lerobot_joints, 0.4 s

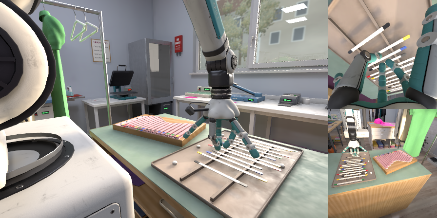R joints -4 27 113 -4 40 4, 545 24 76, 0 -5 -100, 100 5 0, 16, tips 0 -16 147, 112 -37 129, 10 13 146, -10 13 147, -113 -36 129. Torso joints 706. Base. Camera 100 -234 299, 62 75 -21, 77 -64 -2
{"j1.pos": -4.2, "j2.pos": 26.6, "j3.pos": 113.0, "j4.pos": -4.4, "j5.pos": 40.5, "j6.pos": 4.5, "grip.pos": 10, "thumb_x.pos": 0.0, "thumb_y.pos": -15.7, "thumb_z.pos": 146.8, "index_x.pos": 112.5, "index_y.pos": -36.9, "index_z.pos": 129.3, "middle_x.pos": 9.8, "middle_y.pos": 13.0, "middle_z.pos": 146.5, "ring_x.pos": -9.6, "ring_y.pos": 12.9, "ring_z.pos": 146.7, "little_x.pos": -112.8, "little_y.pos": -36.2, "little_z.pos": 129.1, "t1.pos": 706.3, "forward.pos": 0.0, "left.pos": 0.0, "turn_left.pos": 0.0}

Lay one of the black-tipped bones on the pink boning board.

{"j1.pos": -2.7, "j2.pos": 27.1, "j3.pos": 112.3, "j4.pos": -4.3, "j5.pos": 41.0, "j6.pos": 5.4, "grip.pos": 10, "thumb_x.pos": 0.0, "thumb_y.pos": -15.2, "thumb_z.pos": 146.7, "index_x.pos": 112.5, "index_y.pos": -36.1, "index_z.pos": 129.3, "middle_x.pos": 9.8, "middle_y.pos": 12.9, "middle_z.pos": 146.5, "ring_x.pos": -9.9, "ring_y.pos": 13.0, "ring_z.pos": 146.7, "little_x.pos": -112.9, "little_y.pos": -36.2, "little_z.pos": 129.0, "t1.pos": 706.3, "forward.pos": -0.1, "left.pos": 0.2, "turn_left.pos": 0.0}
